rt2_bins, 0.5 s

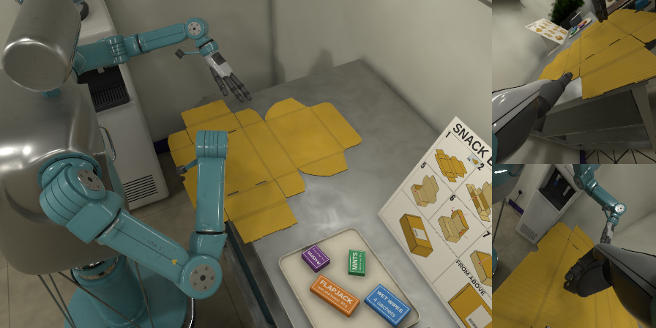R 408 -80 895, 9 2 -100, 17 99 4, 2, tips 16 37 124, 22 52 126, 4 57 125. L 549 262 849, -3 -8 -100, -43 90 -6, 28, tips 56 -104 74, 26 -141 101, 4 -153 102. Base. Camera 247 -903 1788, 19 65 -73, 93 -37 -8

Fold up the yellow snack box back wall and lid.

0 99 167 102 144 141 138 255 129 141 124 127 120 124 128 123 127 156 134 107 91 98 98 181 128 128 128 128 128 128 128 128 128 128 128 128
